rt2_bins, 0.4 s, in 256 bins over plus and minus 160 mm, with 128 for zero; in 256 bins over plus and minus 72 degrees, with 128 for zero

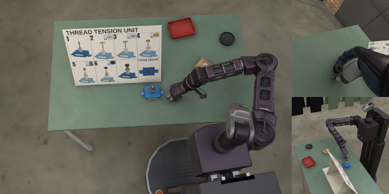R 343 64 12, 0 0 -100, -13 99 0, 27, tips 12 19 105, 20 58 105, 5 58 105, -8 36 47, -18 35 43. Base. Camera -66 281 1278, 33 -6 -94, -15 -99 0

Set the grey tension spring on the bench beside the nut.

0 128 128 128 128 128 128 138 128 129 128 128 128 128 128 128 128 128 127 132 128 127 131 128 128 128
